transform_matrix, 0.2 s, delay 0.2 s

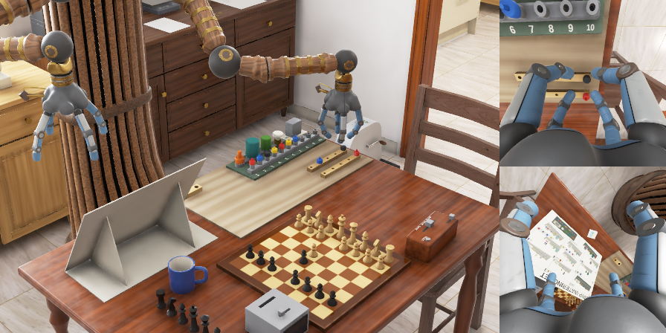R 450 -498 1089, 0 0 -100, 0 100 0, 195, tips 0 -110 179, 109 0 179, 0 109 179, -109 0 179. L 671 460 836, -2 -1 -100, -71 71 1, 53, tips 0 36 179, 36 0 179, 0 -37 179, -37 0 179. Base. Camera 2087 -1455 2042, -61 62 -49, 72 70 -1
right matrix: -1.000 0.000 -0.001 0.450 0.000 1.000 0.002 -0.498 0.001 0.002 -1.000 1.089; gripper: 0.195; thumb: 0.000 -0.110 0.179; index: 0.109 0.000 0.179; middle: 0.000 0.109 0.179; ring: -0.109 0.000 0.179
left matrix: -0.705 -0.709 -0.023 0.671 -0.709 0.705 -0.005 0.460 0.020 0.013 -1.000 0.836; gripper: 0.053; thumb: 0.000 0.036 0.179; index: 0.036 0.000 0.179; middle: 0.000 -0.037 0.179; ring: -0.037 0.000 0.179
base: 0.000 0.000 0.000

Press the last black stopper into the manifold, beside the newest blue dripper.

right matrix: -1.000 0.000 -0.001 0.450 0.000 1.000 0.001 -0.498 0.001 0.001 -1.000 1.089
left matrix: -0.709 -0.705 -0.001 0.683 -0.705 0.709 -0.004 0.470 0.004 -0.002 -1.000 0.805; gripper: 0.054; thumb: 0.000 0.036 0.178; index: 0.036 0.000 0.178
